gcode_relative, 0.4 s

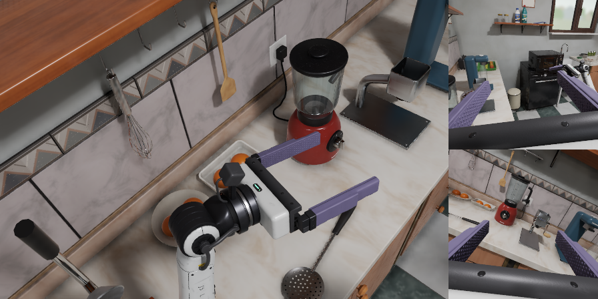R 437 -329 282, 67 74 -7, 73 -63 27, 128. L 393 266 493, 46 -88 -10, -86 -47 17, 128. Camera -4 385 1017, 64 10 -76, 0 -99 -13

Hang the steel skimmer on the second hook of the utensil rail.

T1 G91 G1 X0.0 Y-0.1 Z6.1
T2 G91 G1 X-0.1 Y0.0 Z6.6
